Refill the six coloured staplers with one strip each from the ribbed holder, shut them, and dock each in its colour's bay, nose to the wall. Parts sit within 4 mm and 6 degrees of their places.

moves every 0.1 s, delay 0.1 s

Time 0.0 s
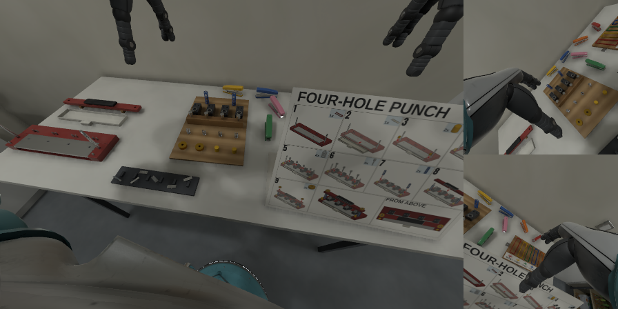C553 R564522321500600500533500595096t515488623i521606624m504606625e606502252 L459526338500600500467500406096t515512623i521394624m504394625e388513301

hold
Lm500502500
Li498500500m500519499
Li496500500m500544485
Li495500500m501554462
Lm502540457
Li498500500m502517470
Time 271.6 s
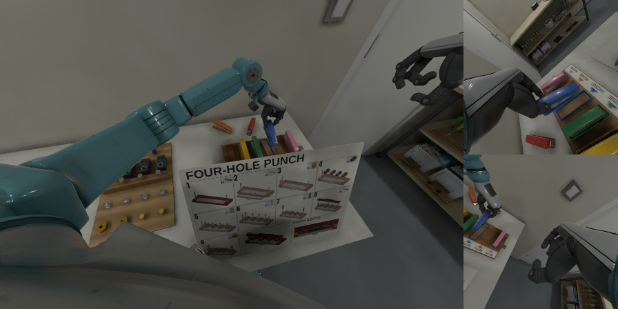C553 R591546328500600500499500600019t517523607i517570608m507544574e617543253 L534599363500600500403500477004t516466624i515439625m506455563e450562322

hold
L500500500501500500500
hold
hold
hold
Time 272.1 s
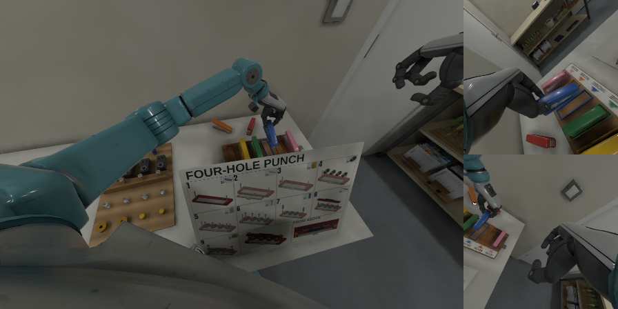C553 R591546328500600500499500600019t517523607i517570608m507544574e617543253 L534599363500600501403500477004t516466624i515439625m506455563e450563322

L502510498
L503522496499500500500
L504529495
L503529497
L501524498t500483494i503516494
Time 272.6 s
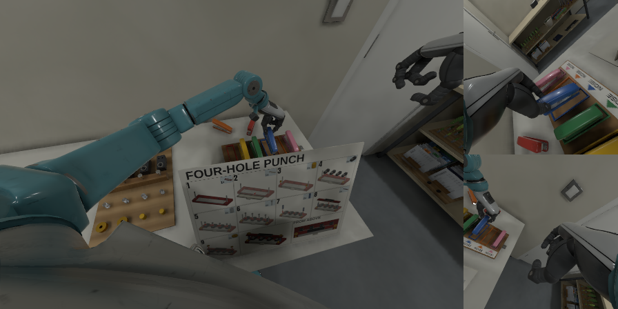C553 R591546328500600500499500600019t517523607i517570608m507544574e617543253 L535610361500600500403500477004t516466624i515439625m506455563e451567319

L500517499
L500513501
L500512503
L499512503
L499512503
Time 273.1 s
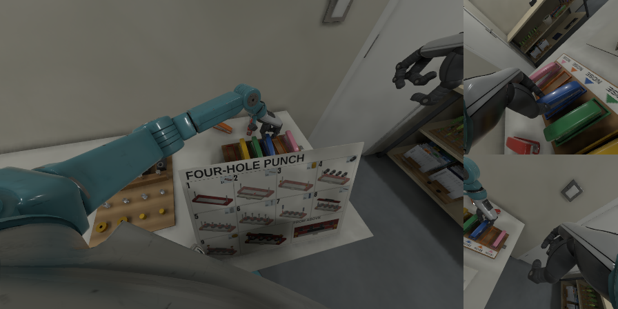C553 R591546328500600500499500600019t517523607i517570608m507544574e617543253 L535618362500600500403500477004t515466624i516439625m506455563e453570318

L499507504
L499503504
L499501504
L499501503
hold
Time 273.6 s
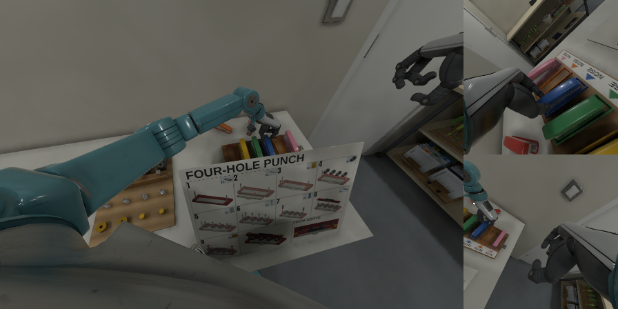C553 R591546328500600500499500600019t517523607i517570608m507544574e617543253 L535619363500600499403500477004t515466624i516439625m506455563e454570318

L499501502
hold
hold
L499500502t501491497i501508497
Lt499500500i500501500
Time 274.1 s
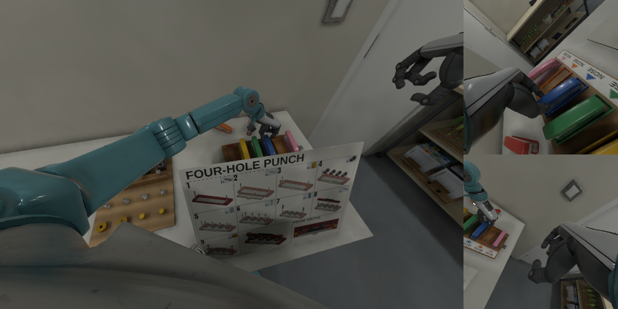C553 R591546328500600500499500600019t517523607i517570608m507544574e617543253 L535619364500600499403500477004t516466624i516439625m506455563e454570318

L499499502t500501500i500499500
L499497501t499501500i500499500
L500490500t500502500i500498500
L499481501500499500500t500503500i500498500e495490506
L494471504501497501500t500510500i500492500m500501504
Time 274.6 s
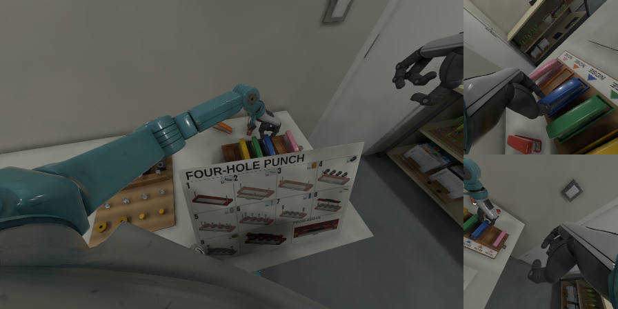C553 R591546328500600500499500600019t517523607i517570608m507544574e617543253 L534615364500600500403500477009t516469624i516436625m506455563e453568319

L485468507501494503500i499493500m500501506
L476477512502489504500m500500506
L468490516503485505500m500500506
L464496518504484505500i500499500m500500506
L463498518504484505500m500500502
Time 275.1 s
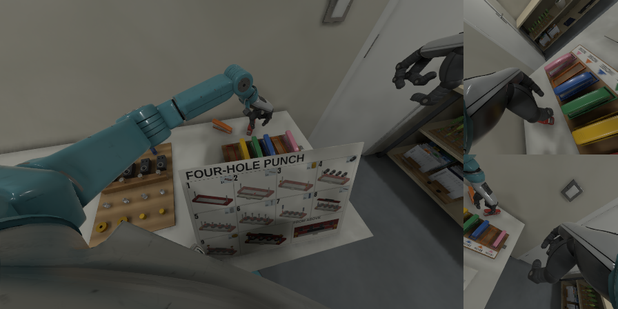C553 R591546328500600500499500600019t517523607i517570608m507544574e617543253 L520605371493600504410495456020t516478624i515429625m506456572e442564322

L464498518505484506500m500500502
L464498518505484506500
L464498518506485505500
L464499518506485505500
L464499518506484505500
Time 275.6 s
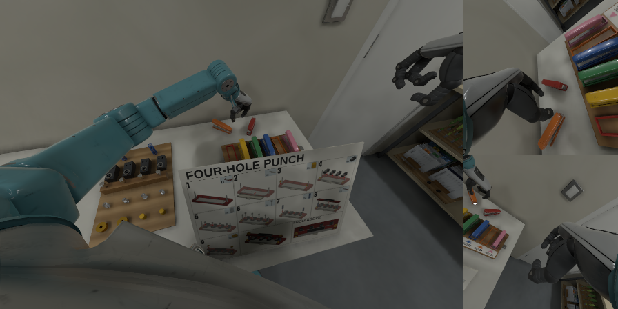C553 R591546328500600500499500600019t517523607i517570608m507544574e617543253 L500604381481598510428493431021t516478624i515428625m506456574e431563322

L464498519507484504500
L464498518507485504500e484496499
L465498517507486504500
L472498514506488503500
L481499510504492502500
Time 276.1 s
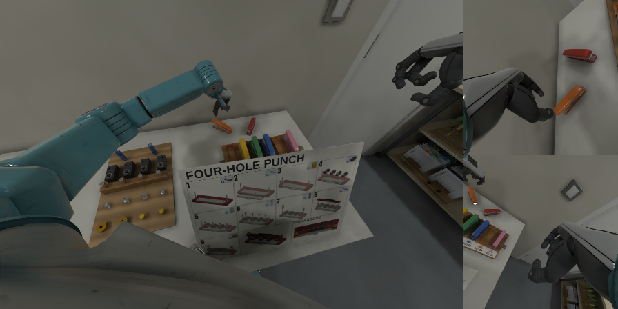C553 R591546328500600500499500600019t517523607i517570608m507544574e617543253 L481603391471595515449498414021t516478624i515428625m506456574e423562321

L490499505503496501500
L495500502502498501500
hold
hold
hold
L501511501
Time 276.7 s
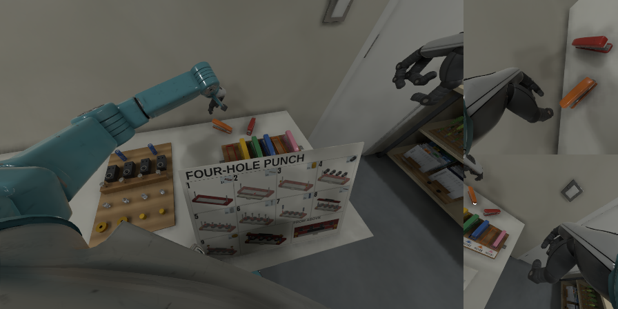C553 R591546328500600500499500600019t517523607i517570608m507544574e617543253 L478602392469594517453500412021t516478624i515428625m506456574e422563320

L502523501499500500500
L502532500
L501534500
L500530500
L500522500
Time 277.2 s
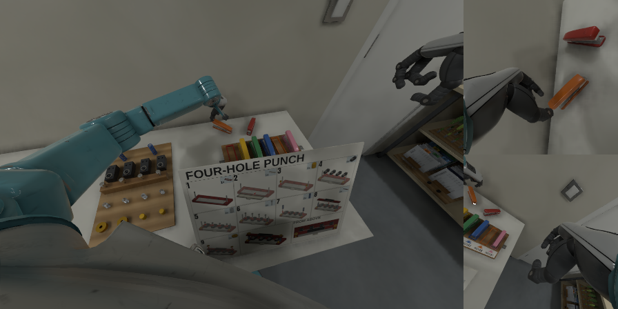C553 R591546328500600500499500600019t517523607i517570608m507544574e617543253 L479616392469594516453499412021t516478624i515428625m506456574e425569318

L501513500
L501506500
hold
hold
hold
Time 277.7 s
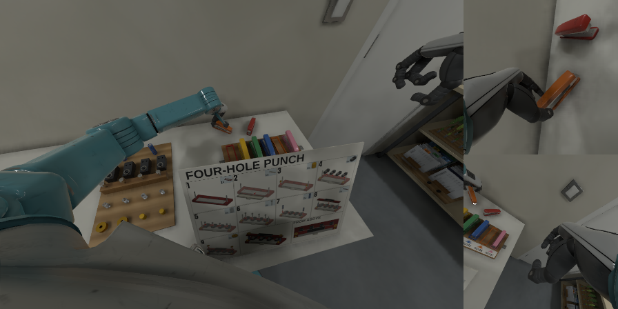C553 R591546328500600500499500600019t517523607i517570608m507544574e617543253 L479621392469594516453499412021t516478624i515428625m506456574e426570318

Lt500495500i500505500
hold
Li500505500
Lt500496500i500505500
Li500505500
Lt499496500i500505500
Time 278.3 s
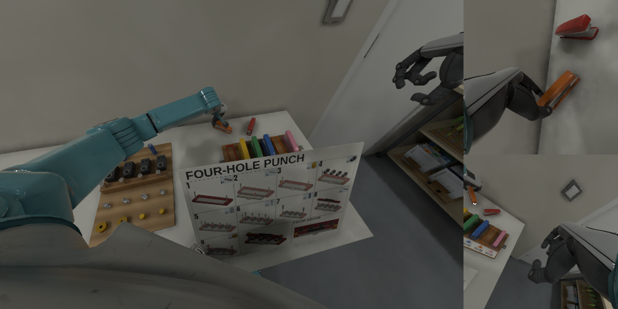C553 R591546328500600500499500600019t517523607i517570608m507544574e617543253 L479621392469594516453499412011t516472624i515436626m506456574e426570318

Lt499496500i500505500
Lt499496500i500505500
Lt500496500i500502500
Lt501496499i501505498
Lt501490497i502512496m500500498
Lt502484494i503518493m500500497
R501500503 L500494500t502483494m500500497
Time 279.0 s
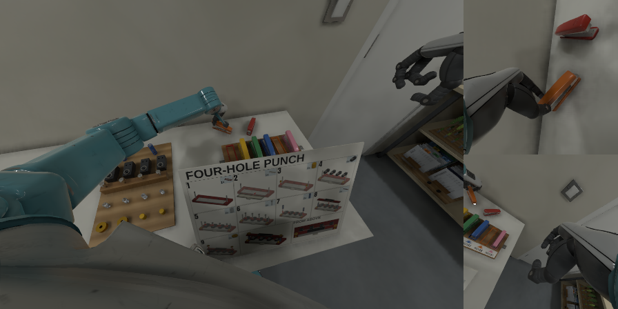C553 R591546328500600500499500600019t517523607i517570608m507544574e617543253 L479621392469594516453499412004t515468624i516441625m507456572e426570318

R504500509 L500483500t501482494i503518493m500500497
R504500510 L503473497499503499500m500500497e494487505
L509469491498508499500m500500497
R501499501501499500500 L514472486496512498500t502482494m500500497
L519480483496515498500
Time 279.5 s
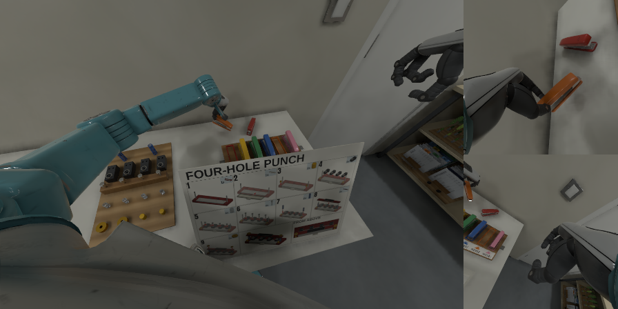C553 R592546331500600500498500600019t517523607i517570608m507544574e616542255 L483609389473595516444498417004t515468624i516441625m507456568e423565319

L520487482496517498500m500500497
L520490482496518497500
L520489482496518497500m500500497
L520489481496517498500
L521489481497517498500
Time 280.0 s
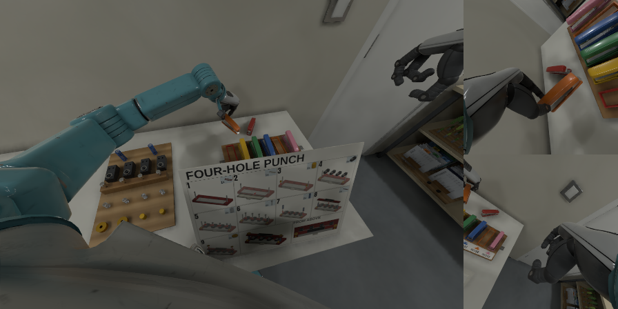C553 R592546331500600500498500600019t517523607i517570608m507544574e616542255 L494602379482597517420496440004t515468624i516441625m507456564e422563320

L521490481497518497500
L520490481497518497500
L520489481498518498500
L520489482499518498500
L520489482499518498500
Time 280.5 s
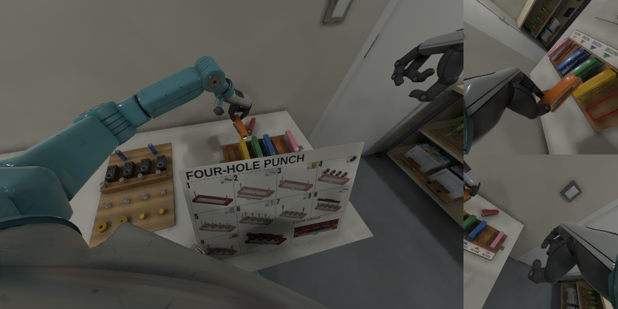C553 R592546331500600500498500600019t517523607i517570608m507544574e616542255 L505597369492598518405498470004t515468624i516441625m507456563e424562321

L520490481499518498500
L520490481499518498500
L517490484499516498500e509495504
L514492487499512498500e507495503
L509496492500507499500
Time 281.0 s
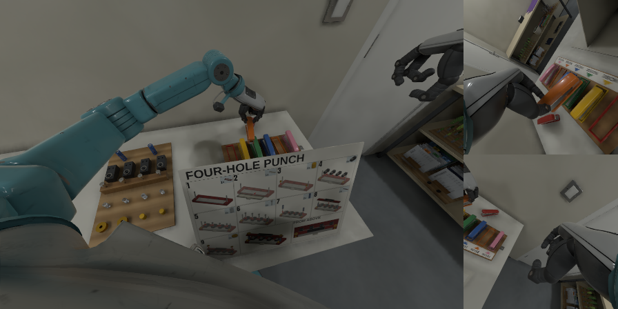C553 R592546331500600500498500600019t517523607i517570608m507544574e616542255 L515592360501598518400501500004t515468624i516441625m507456563e429560323

R499500500 L504498496500503500500
hold
hold
hold
B498501503
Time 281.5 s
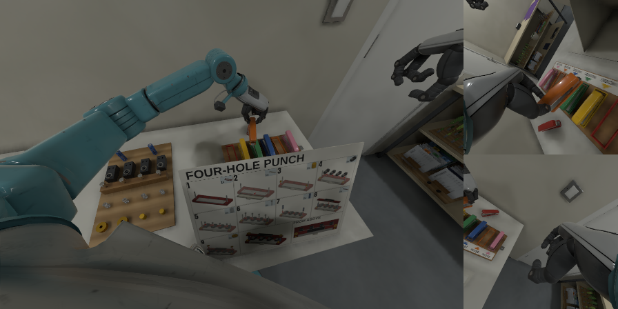C553 R592546331500600500498500600019t517523607i517570608m507544574e616542255 L517591359501598518400501503004t515468624i516441625m507456563e430560323

B493503513
L499500500 B485506527
B477509540
B470511551
B465513561
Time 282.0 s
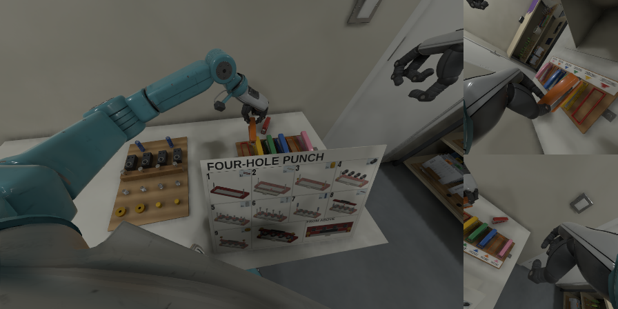C553 R592546331500600500498500600019t517523607i517570608m507544574e616542255 L516591359501598518400501503004t515468624i516441625m507456563e429560323

B461514567
B459515570
B459515571
B460514570
B463513565
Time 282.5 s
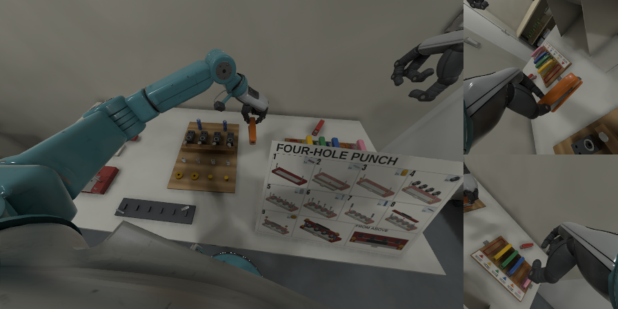C553 R592546331500600500498500600019t517523607i517570608m507544574e616542255 L517591359502598518400501503004t515468624i516441625m507456563e430560323

B467512557
B473510547
B480507535
Lt504482494i503517494m500499499 B488505522
B496502509
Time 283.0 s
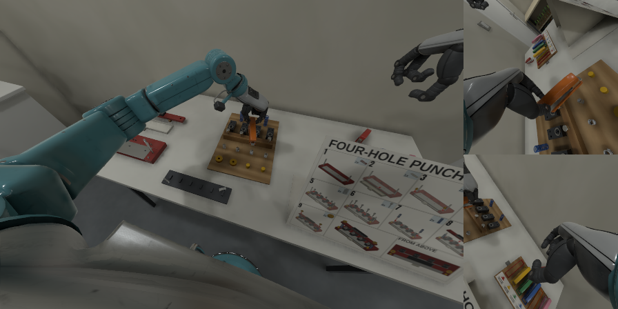C553 R592546331500600500498500600019t517523607i517570608m507544574e616542255 L517591359502598519400501503004t515468624i516441625m507456563e430560323

B504502508
B512505519
B519509533
B526512546
B531515556
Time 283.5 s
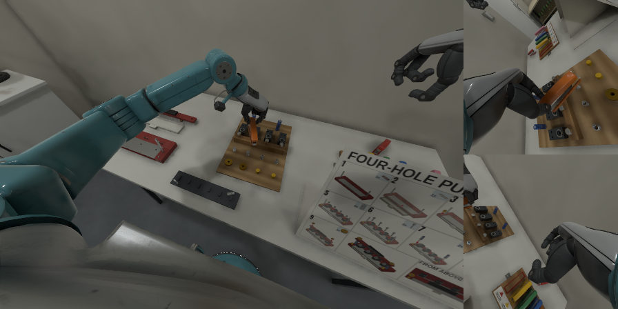C553 R592546331500600500498500600019t517523607i517570608m507544574e616542255 L517591359501598519400501503005t516467624i516441625m507455562e430560323

B535518564
B538520569
B539520571
Lt501482494 B539520571
B537518567
